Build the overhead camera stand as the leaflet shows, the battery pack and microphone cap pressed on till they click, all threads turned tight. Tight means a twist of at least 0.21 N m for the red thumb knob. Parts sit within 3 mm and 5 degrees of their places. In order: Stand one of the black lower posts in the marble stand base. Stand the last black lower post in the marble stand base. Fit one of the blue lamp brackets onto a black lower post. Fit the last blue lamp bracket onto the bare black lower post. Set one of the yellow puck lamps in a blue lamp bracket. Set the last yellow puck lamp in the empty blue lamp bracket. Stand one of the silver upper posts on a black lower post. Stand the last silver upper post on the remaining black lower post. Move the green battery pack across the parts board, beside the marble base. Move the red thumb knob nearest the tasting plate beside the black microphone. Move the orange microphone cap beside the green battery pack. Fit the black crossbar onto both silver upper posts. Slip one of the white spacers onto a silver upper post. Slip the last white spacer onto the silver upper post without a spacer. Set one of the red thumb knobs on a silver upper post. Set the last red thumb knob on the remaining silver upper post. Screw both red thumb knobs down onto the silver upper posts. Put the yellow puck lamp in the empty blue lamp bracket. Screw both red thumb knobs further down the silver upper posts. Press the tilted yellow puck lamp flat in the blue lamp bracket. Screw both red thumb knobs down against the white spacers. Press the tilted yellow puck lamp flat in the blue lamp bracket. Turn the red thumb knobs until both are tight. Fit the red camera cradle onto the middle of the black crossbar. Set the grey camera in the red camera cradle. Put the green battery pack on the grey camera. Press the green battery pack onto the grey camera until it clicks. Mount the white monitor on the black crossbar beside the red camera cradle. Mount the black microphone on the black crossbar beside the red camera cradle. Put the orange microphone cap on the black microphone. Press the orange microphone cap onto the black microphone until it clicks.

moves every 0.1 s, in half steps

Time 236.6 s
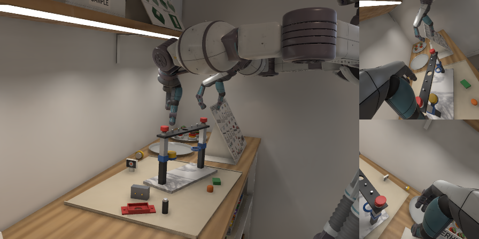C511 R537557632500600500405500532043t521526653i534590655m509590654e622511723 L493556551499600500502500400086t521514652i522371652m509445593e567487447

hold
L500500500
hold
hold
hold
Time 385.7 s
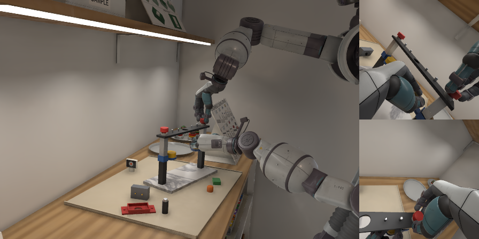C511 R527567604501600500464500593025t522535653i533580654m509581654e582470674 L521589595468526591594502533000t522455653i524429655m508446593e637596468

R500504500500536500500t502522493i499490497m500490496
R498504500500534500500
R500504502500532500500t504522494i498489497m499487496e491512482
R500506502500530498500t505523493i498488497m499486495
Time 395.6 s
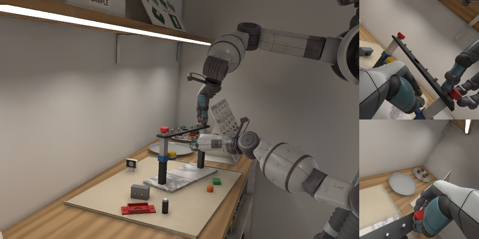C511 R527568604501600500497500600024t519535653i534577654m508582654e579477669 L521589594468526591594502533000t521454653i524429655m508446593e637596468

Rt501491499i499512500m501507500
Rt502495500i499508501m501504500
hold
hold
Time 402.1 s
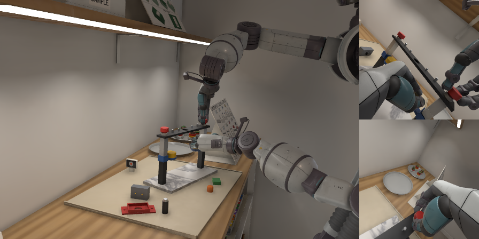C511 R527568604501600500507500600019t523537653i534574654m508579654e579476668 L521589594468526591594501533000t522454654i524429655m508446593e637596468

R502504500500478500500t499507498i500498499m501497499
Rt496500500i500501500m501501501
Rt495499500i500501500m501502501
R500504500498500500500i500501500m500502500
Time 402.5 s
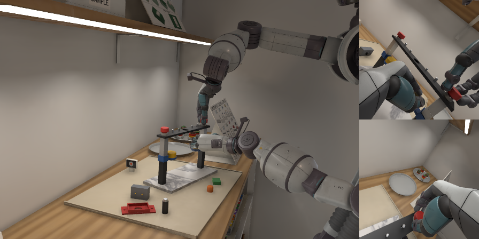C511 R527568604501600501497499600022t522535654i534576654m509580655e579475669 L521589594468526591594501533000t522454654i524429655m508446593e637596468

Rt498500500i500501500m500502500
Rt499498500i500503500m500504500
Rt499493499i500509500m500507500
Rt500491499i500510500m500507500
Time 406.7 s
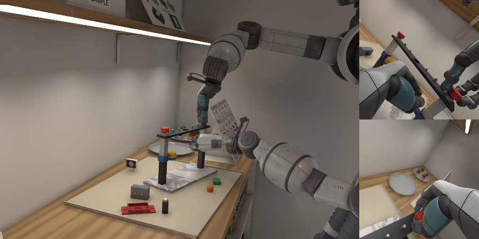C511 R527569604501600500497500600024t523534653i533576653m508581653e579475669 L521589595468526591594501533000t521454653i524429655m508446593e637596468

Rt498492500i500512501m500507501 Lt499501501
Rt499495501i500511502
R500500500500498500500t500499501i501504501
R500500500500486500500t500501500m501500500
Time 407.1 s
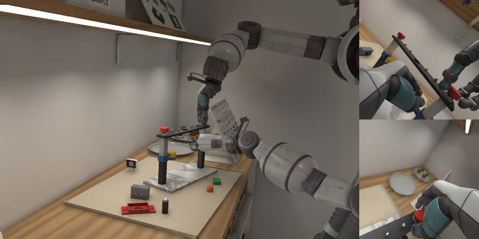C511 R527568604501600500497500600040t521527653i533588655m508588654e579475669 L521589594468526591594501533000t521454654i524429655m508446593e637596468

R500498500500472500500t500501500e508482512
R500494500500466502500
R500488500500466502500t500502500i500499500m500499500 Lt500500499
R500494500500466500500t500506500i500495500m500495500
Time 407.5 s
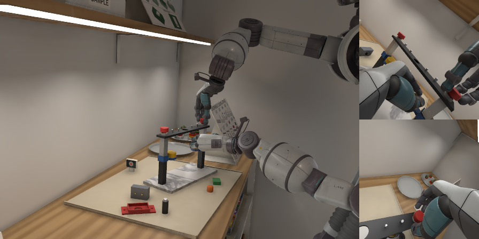C511 R527567604501600500475500597038t522528653i534587654m509587654e581471672 L521589594468526591594501533000t521454654i524429655m508446593e637596468

R500496500498468500500t500509500i500492500m500492500
R500500500498480500500t500510500i500490500m500490500
R500500500500494500500t500506498i499497499m500497499
R500502500500514500500t501515495i499495498m499494497e496500489
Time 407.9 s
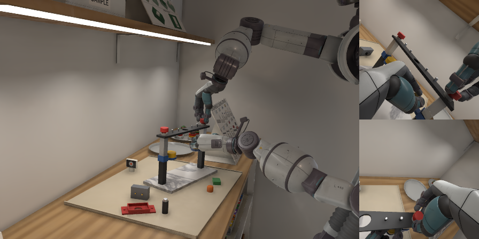C511 R527567604501600500460500592024t522535654i534579655m509580655e583470675 L521589595468526591594501533000t521454653i524429655m508446593e637596468

R500504500500530500500t502525492i498491497m499490495
R500504500500536500500t502518495i499493498m499491497
R500504500500534500500
R500504502500532500500t505519494i499493498m500490496
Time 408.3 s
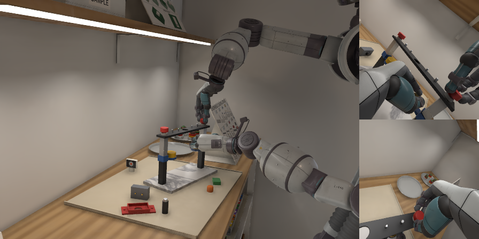C511 R527567604500600500482500598021t519538652i534578654m509581654e581472671 L521589594468526591594501533000t521454653i524429655m508446593e637596468

R500506502500530498500t506522493i498492497m500488495
R502506502500528498500t507523492i498491497e491510484
R502506502500526498500m499487495 Lt500500501
R502506502500524500500t508523493i498492498
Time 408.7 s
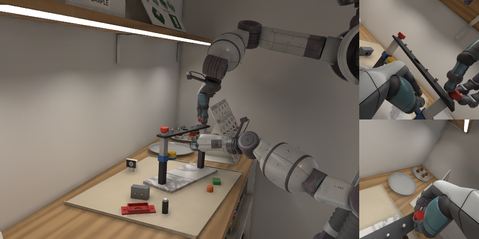C511 R527567604501600499502500600020t517538652i534577653m509581654e579475669 L521589594468526591594501533000t522454653i524429655m508446593e637596468

R502506502502520500500
R502504502502512500500
R502504502500506498500t508524492i499494498
hold
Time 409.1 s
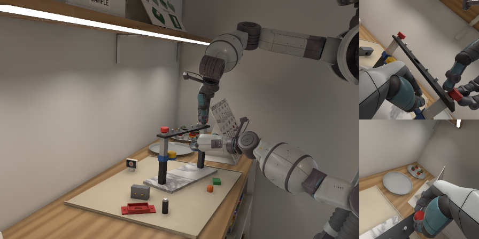C511 R527568604501600500511500599020t519538652i533576653m509581654e579476667 L521589594468526591594501533000t522454654i524429655m508446593e637596468

Lt499499499
hold
R502502500500498500500
R502502500500486500500
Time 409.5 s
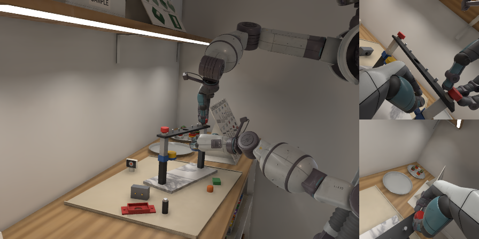C511 R527568604501600501509499600019t523538652i533575653m509580653e579476667 L521589595468526591594501533000t522454653i524429655m508446593e637596468

R502504500498474500500t503518495i499497499m499491497
R502504500498478502500t500506499i500499500m500497499 Lt498500500
Rt498499500i500499500m500501500
Rt498499500i500499500 Lt499501500
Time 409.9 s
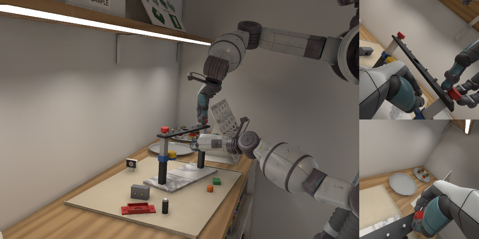C511 R527568604500600500497500600022t524536653i533576653m509581653e579475669 L521589595468526591594501533000t521453653i524429655m508446593e637596468

Ri500500499m500502500
Rt499500499i500501499
Rt499498499i500503500m500503500
Rt499493500i500508501m500505501
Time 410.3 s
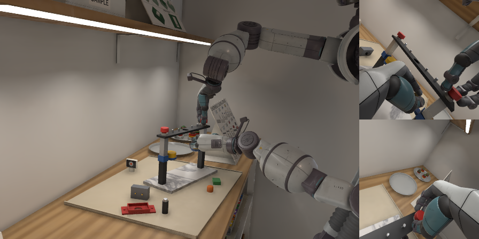C511 R527569604501600500497500600026t523535652i533579653m509583653e579475669 L521589594468526591594501533000t521454653i524429655m508446593e637596468

Rt498492501i500510502
Rt499495501i500507502m500503501
R500500500500498500500i500503501
R500500500500486500500
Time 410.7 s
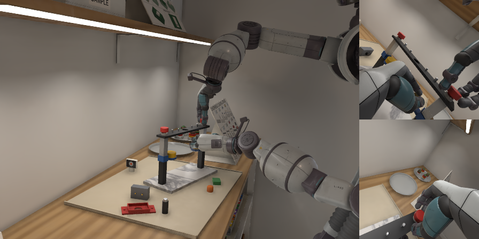C511 R527568604501600500496500600038t521528653i534587655m509587654e579475669 L521589595468526591594501533000t521454653i524429655m508446593e637596468

R500498500500474500500m500501500
R500492500500466500500e510476514
R500490500500464500500t500502500i500499500m500498500e513474517
R502492500500466500500t500506500i500495500m500495500e513478519
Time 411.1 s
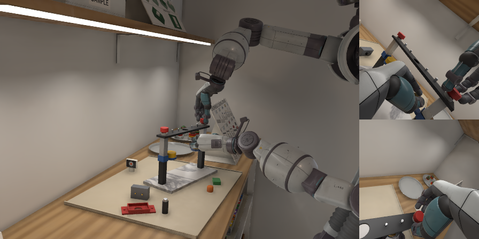C511 R527567604501600500471500596037t522529653i534587655m509586654e581471672 L521589594468526591594501533000t521454653i524429655m508446593e637596468

R500496500500468500500t500509500i500492500m500491500
R500502500500480500500t500506500m500497500 Lt500500501
Rt500506499i500497499m500497499
R500502500498514500500t501515496i499494498m500493497
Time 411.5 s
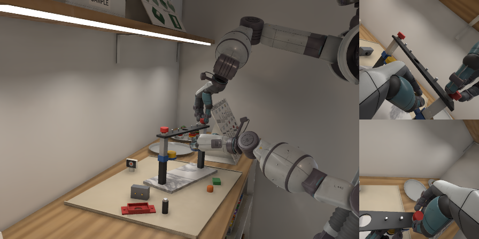C511 R527567604501600500461500592024t522536653i534580654m509581654e583469674 L521589595468526591594501533000t521454654i524429655m508446593e637596468

R500504500500530500500t502522493i499491497m499489496 Lt500500499
R500504500500536500500t501516495i499493498m499492497
R500504500500536500500t502517495i499493498m499490497
R500504502500532500500t504519495i498491498m500488496e491512482
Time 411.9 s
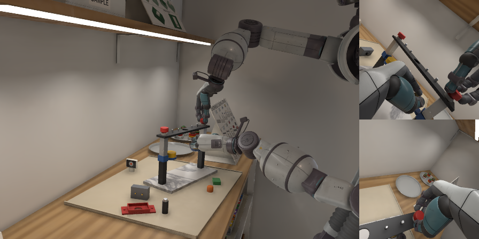C511 R527567604500600500485500599021t518538652i534578654m508581654e581473671 L521589594468526591594501533000t521454653i524429655m508446593e637596468

R500506502500530498500t506522493i498490497m500487495
R502506502500528498500t508525492i498490497m500486495
R502506502500524498500
R500506502500522500500t509525492
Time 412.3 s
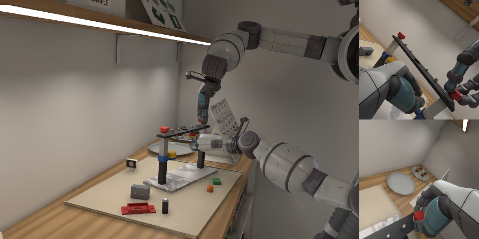C511 R527567604501600499503500600020t517538652i534577653m509581654e579475669 L521589594468526591594501533000t522454653i524429655m508446593e637596468

R500506502502520500500t510525492m499486494 Lt500500501
R502506502502514500500
hold
Ri499495498
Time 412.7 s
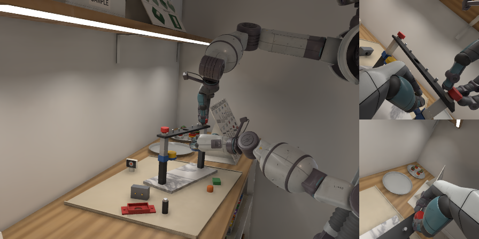C511 R527568604500600501511499599019t522538653i533574652m509580653e579477668 L521589594468526591594501533000t522454654i524429655m508446593e637596468

Lt499500500
R502502500498498500500t504523492i499496499m499489496
R502502500498486500500t503519494i499498500m499491497
R502504500500474500500t502513496i499499500m499493498e504486509 Lt499500499
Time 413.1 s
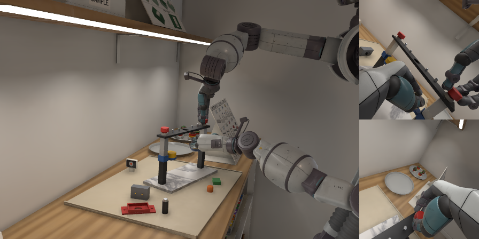C511 R527568604501600500504500600019t524538653i533575653m509580653e579477668 L521589594468526591594501533000t522454654i524429655m508446593e637596468

R502504500500478500500t500504499i500499499m500497499
Rt499500500i500499499m501500500
Rt498499500i500499499m501501500
Rm500501500
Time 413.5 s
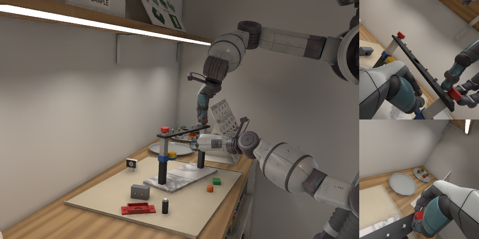C511 R527568604501600500497500600022t524536653i533576652m509581653e579475669 L521589595468526591594501533000t521454653i524429655m508446593e637596468

Rt499500500i500501500m500502500
Rt499498500i500503500m500504500
R502500500t499493500i500508501m500507500
Rt498491500i500511502m500505501
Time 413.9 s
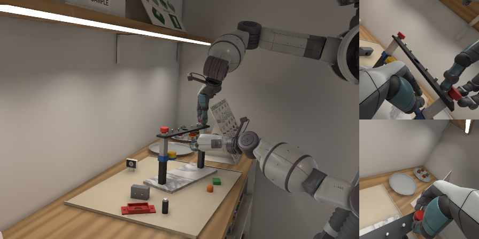C511 R527568604501600500497500600032t523531653i533582653m509586653e579475669 L521589594468526591594501533000t521454653i524429655m508446593e637596468

Rt499495500
R498500500500498500500i500503501
R498500500500484500500
R500500500500466500500 Lt500500501
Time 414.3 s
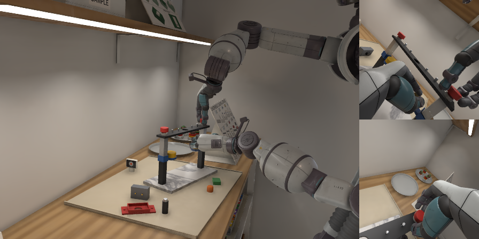C511 R527568604501600500489500599039t522528653i533587654m509588654e580475670 L521589594468526591594501533000t521454653i524429655m508446593e637596468

R500498500500434500500e520470534
R502496500498404500500i500501500
R502494502498390502500e545458575
R504496503498388502500
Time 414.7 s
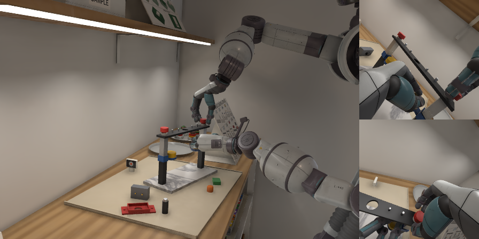C511 R527568604501600501429501570039t522528653i533588654m509588654e586468680 L521589594468526591594501533000t521454654i524429655m508446593e637596468

R502496502498388502500e561476592
R500494502498388502500t499501500i500499500m500499500
R500494500498390502500t499505500i500495500m500495500e566488587 Lt500500499
R502498502496396501500t500508500i500492500m500492500
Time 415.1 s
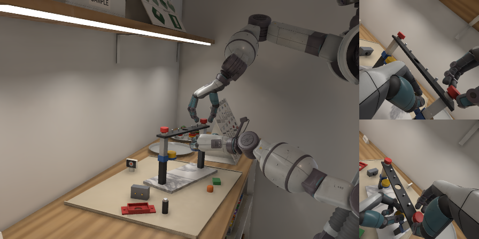C511 R527567604501600502400501498034t521531653i533585654m509585654e598464697 L521589595468526591594501533000t522454653i524429655m508446593e637596468

R500496500496418501500t500505500i500496500m500495500e544490549
R498498502496446501500t500503500i500495500m500495500
R498498500496482501500t500501500i500499500m500499500
R500504500498514500500t500505499i500498499m500498499
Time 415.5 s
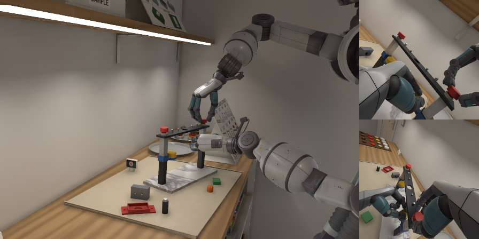C511 R527567604500600500405500468026t522533653i533580654m509580654e604462704 L521589595468526591594501533000t522454653i524429655m508446593e637596468

R500502500498538498500t501510498i500497499m499497499e486510489
R498502500498552500500t501510497m499496498
R498502500500564500500t501511497i499496499m500494498e468508464
R498502498502576500500t502510498
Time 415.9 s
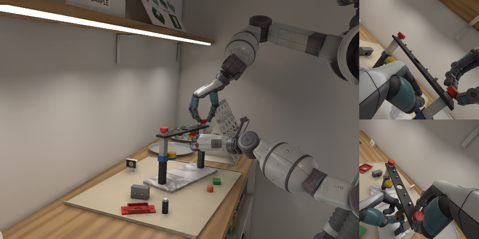C511 R527567605501600499400501508023t519536652i534578654m509580654e600465700 L521589595468526591594501533000t522454653i524429655m508446593e637596468

R499502496502584498500i499496499e449502432
R498506498502588498500t505509498
R498504498502592498500t506510498e446510419
R500504500502592498500
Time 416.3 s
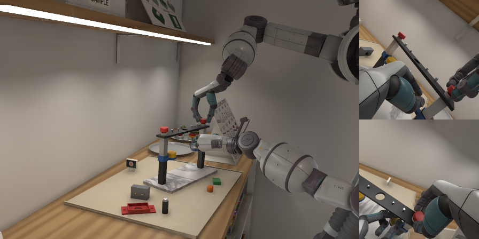C511 R527567604501600498425502566023t519536653i533577654m510580654e590467687 L521589594468526591594501533000t522454653i524429655m508446593e637596468

R500504500504588499500e455520425
R500504500504584499500
R500504500502578498500e468526443
R500506500502568498500
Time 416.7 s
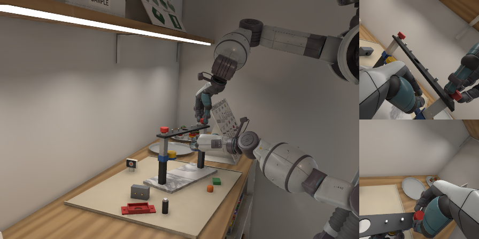C511 R527568604500600499473501596022t521536653i533577653m510580654e582472675 L521589594468526591594501533000t522454653i524429655m508446593e637596468

R500504500502552498500
R502504500502540498500t503508498 Lt499500501
R502504500500524498500t500503499i500499500m500498499
Rt499500500i500501500m500501500
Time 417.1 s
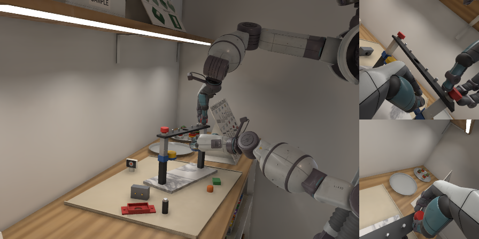C511 R527568604501600500497500600022t521536653i533577654m510580654e580476670 L521589594468526591594501533000t522454654i524429655m508446593e637596468

Rt499499500
Rt499499500i500502500m500501500
Rt499499500m500501500
Rt499498500i500503500m500503500
Rt499494500i500506500m500506500 Lt499501499
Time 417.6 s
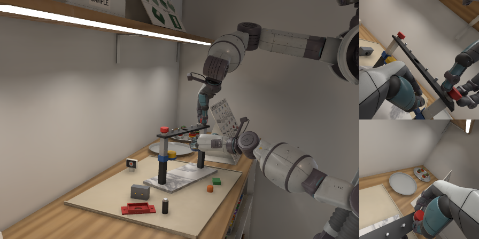C511 R527568604501600500497500600026t521534653i533579654m510582654e579476670 L521589594468526591594501533000t521454654i524429655m508446593e637596468

Rt500494500i500507500
Rt501496500i500506501
hold
Rm499501500
hold
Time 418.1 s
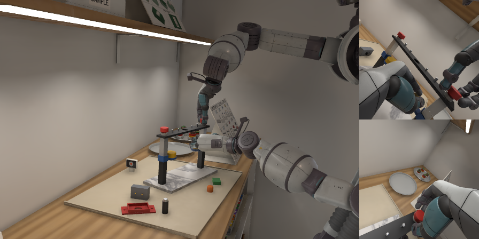C511 R527568604501600500497500600039t521528653i533587654m509588654e579476670 L521589595468526591594501533000t521455653i524429655m508446593e637596468

hold
R500500500500486500500
R500498500500472500500e508480510
R500492502500466500500 Lt500500501
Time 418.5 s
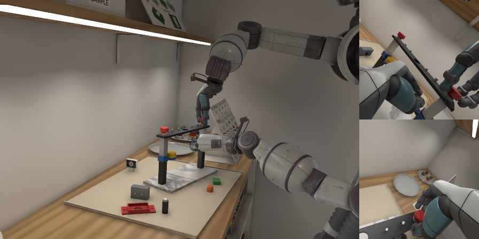C511 R527568604501600500484500599039t521528653i533587654m509588654e580475671 L521589595468526591594501533000t521455653i524429655m508446593e637596468

R500488500500464502500t500501500i500499500m500499500
R502494500500466502500t500504500i500495500m500495500 Lt500499500
R500498500500468500500t500508500i500492500m500492500
R498498500500480500500t500510500i500490500m500490500
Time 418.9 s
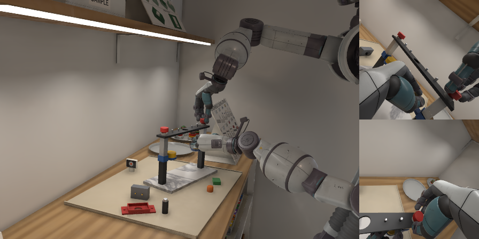C511 R527567604501600500461500592027t521534653i533581655m509582654e583471675 L521589595468526591594501533000t521454653i524429655m508446593e637596468

R500500500500494500500i500495500m500496500
R500502500500514500500t500498500i500500499m501500500
R500504500500530500500t501508498i499496499m500496498e489510482
R498504500500536500500t502519494i499491497m499491496
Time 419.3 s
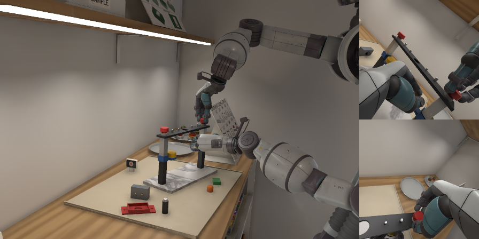C511 R527567604501600500473500596023t521535653i533578654m509580654e582472674 L521589595468526591594501533000t521454653i524429655m508446593e637596468

R500504500500534500500t503526491i498488496m499487494
R500504500500532500500m499488495
R500504502500530500500t505525492i498488497m499486495
R500504502500528498500t507525492
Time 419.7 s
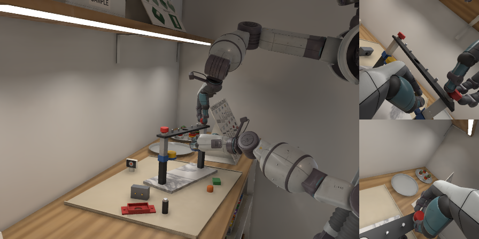C511 R527567604500600500495500600020t517537652i534576654m508580654e580475670 L521589594468526591594501533000t521454653i524429655m508446593e637596468

R502504500500524498500e492508486
R502506500500522498500t509526492
R502506500500520500500
R502504502500514500500
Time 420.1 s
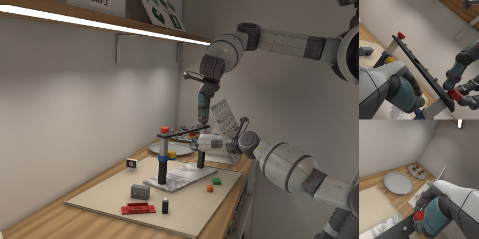C511 R527568604500600500510500599020t518537652i534574654m508580654e579477668 L521589594468526591594501533000t522454653i524429655m508446593e637596468

Lt499501500
R502504500
hold
R502504500500498498500t509527491i498492497
R502506500500486500500
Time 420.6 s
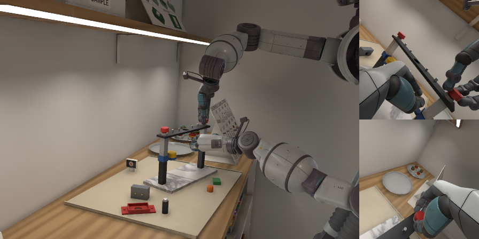C511 R527568604500600500511500599020t518537652i534574654m508580654e579477668 L521589594468526591594501533000t522455653i524429655m508446593e637596468

R502506500500474500500t507520494i499494498m500489496
R502506500498478500500t501507499i500498500m500497499
R502504500t495499500i500500501m500501501
Ri500501500m500502501
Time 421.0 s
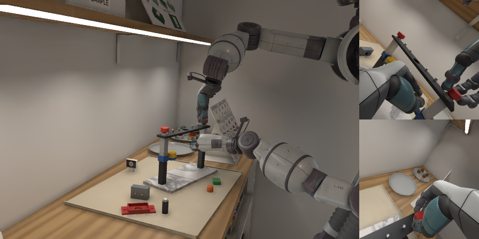C511 R527568604501600500497500600021t523535653i534575654m508579654e579476670 L521589595468526591594501533000t521455653i524429655m508446593e637596468

Rt495499499m500502500 Lt499499501
Ri500501499m500502499
Rt498498500i500503500m500504500 Lt500499500
Rt500494500i500510500m500507500
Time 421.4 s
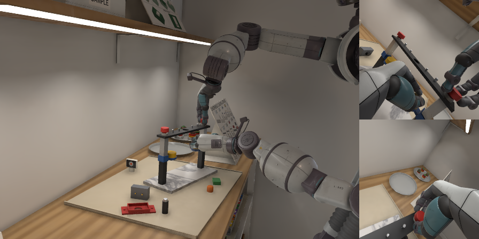C511 R527568604501600500497500600026t518534653i534577654m508582654e579477670 L521589594468526591594501533000t521454654i524429655m508446593e637596468

Rt502492501i500513501
Rt503496500i500509500m501503500
Rt502499500i500503500
Rt501501500i500499500
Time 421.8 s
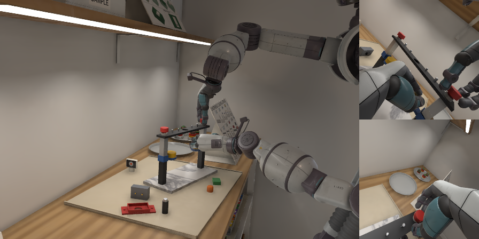C511 R527568604501600500497500600040t521528653i534588654m509588654e579477670 L521589595468526591594501533000t521454653i524429655m508446593e637596468

R500500500500498500500
R500500500500486500500
R500500500500472500500e507482507
R500494500500466500500 Lt500501500
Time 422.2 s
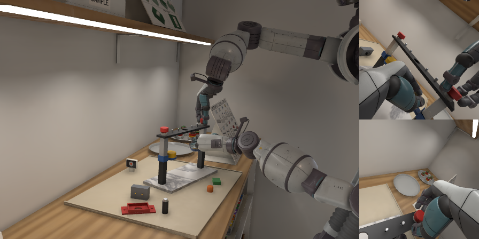C511 R527568604501600500484500599039t521528653i534587654m509588654e580475671 L521589595468526591594501533000t521454653i524429655m508446593e637596468

R500488500500466500500t501501500m500499500
R502492500500466500500t501505500i500496500m500496500
R500498500500468502500t500508500i500493500m500492500
R500500500500480502500t500510500i500490500m500490500
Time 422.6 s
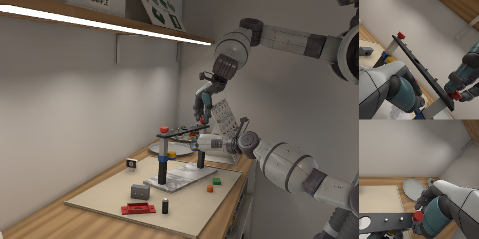C511 R527567604501600500461500592027t521534653i534582654m509582654e582471675 L521589595468526591594501533000t522454653i524429655m508446593e637596468

R500500500500494500500t500503500i500499500m500499500
R500500500500514500500t501510497i499498499m500497498
R500504500500530500500t502520493i498494497m499492496e491510482
R498506500500536500500t502525491i498489496m499488495
